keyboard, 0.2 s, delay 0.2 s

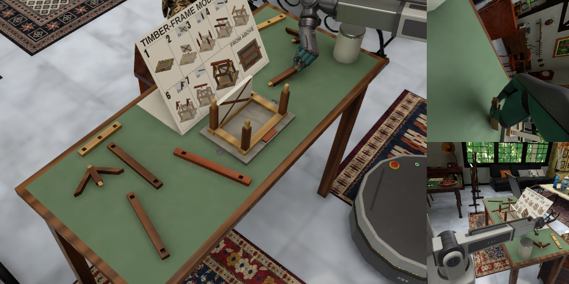R 305 1142 1274, -51 82 -27, 47 0 -88, 0, tips 15 38 122, 16 61 122, 7 34 81, -8 30 73, -17 30 64. Base. Camera 1188, 0 78 63, 100 0 0

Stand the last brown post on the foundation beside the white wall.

> a15 r22 s7 i2 l4 thumb 0 0 1 index 0 2 0 middle 0 1 1 ring 0 0 2 little 0 0 1
